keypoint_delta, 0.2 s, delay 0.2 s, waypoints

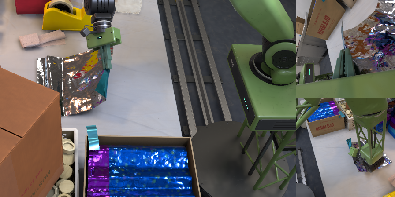R -14 968 978, 20 55 -81, -81 55 17, 1. Base. Camera 1821, 9 74 67, 99 -13 0

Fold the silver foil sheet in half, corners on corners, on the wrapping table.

R475478494521501508531499508 B500501500
